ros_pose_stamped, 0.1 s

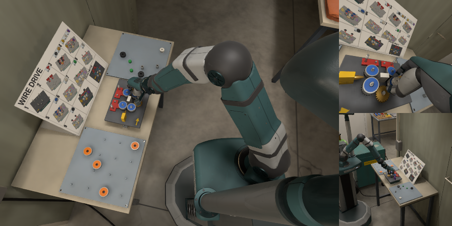R 400 439 958, -8 11 -99, 77 64 1, 14, tips 17 29 124, 15 72 126, 6 43 74. Base. Camera -61 329 1827, 39 -5 -92, -2 -100 5
pose: {position: {x: 0.4001, y: 0.4395, z: 0.9584}, orientation: {x: -0.424, y: -0.903, z: -0.033, w: 0.061}}
gripper: {position: 0.0139}
thumb: {thumb_x: 0.0169, thumb_y: 0.0287, thumb_z: 0.1242}
index: {index_x: 0.0154, index_y: 0.0716, index_z: 0.1259}
middle: {middle_x: 0.0062, middle_y: 0.0435, middle_z: 0.0740}
base: {forward: 0.0000, left: 0.0000, turn_left: 0.000}

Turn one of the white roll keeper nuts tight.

pose: {position: {x: 0.4107, y: 0.4259, z: 0.9572}, orientation: {x: -0.436, y: -0.897, z: -0.029, w: 0.061}}
gripper: {position: 0.0143}
thumb: {thumb_x: 0.0155, thumb_y: 0.0262, thumb_z: 0.1245}
index: {index_x: 0.0148, index_y: 0.0680, index_z: 0.1252}
middle: {middle_x: 0.0061, middle_y: 0.0434, middle_z: 0.0735}
base: {forward: -0.0001, left: 0.0000, turn_left: 0.000}
